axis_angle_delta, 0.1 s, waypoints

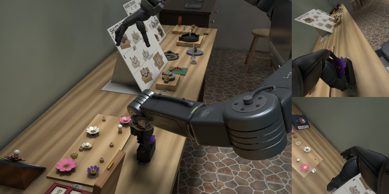R 566 -56 270, 0 0 -100, 100 0 0, 81, tips 13 -10 103, 18 89 104, 3 90 105, -11 90 102, -24 88 86. L 487 170 37, 0 0 -100, -25 97 0, 24, tips 13 -14 91, 13 -64 91, 5 -36 57, -8 -35 51, -18 -34 46. Base. Camera 375 938 582, 13 -88 -45, -99 -15 1

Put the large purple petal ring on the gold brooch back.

right position: 0.1 0.0 0.0; rotation: 0.68 -0.73 -0.01 0.1
left position: 0.0 0.0 0.0; rotation: 0.39 -0.92 0.00 0.1; gripper: 2.1; thumb: 0.0 -0.1 0.0; index: 0.0 0.1 0.0; middle: 0.0 0.0 0.0; ring: 0.0 0.0 0.0; little: 0.0 0.0 0.0
base: 0.0 0.0 0.0
